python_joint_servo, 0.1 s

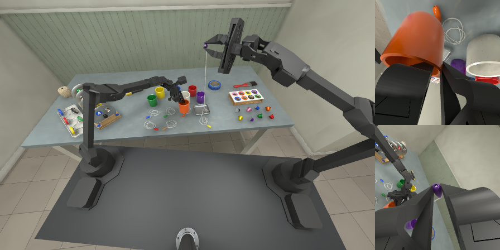R joints 57 -2 77 -14 26 127, 370 -31 506, 62 76 -17, 42 -13 90, 13. L joints 33 33 75 36 50 -58, 497 75 120, 9 -61 -79, 96 26 -9, 8. Camera -133 5 698, 60 4 -80, 7 -100 0
right.servo_j([0.996, -0.039, 1.342, -0.239, 0.453, 2.222])
right.gripper.move(0.013)
left.servo_j([0.576, 0.584, 1.312, 0.636, 0.880, -1.020])
left.gripper.move(0.008)

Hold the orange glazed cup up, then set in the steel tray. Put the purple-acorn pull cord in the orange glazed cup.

right.servo_j([0.977, -0.040, 1.267, -0.182, 0.401, 2.247])
right.gripper.move(0.003)
left.servo_j([0.609, 0.600, 1.287, 0.637, 0.895, -1.008])
left.gripper.move(0.000)
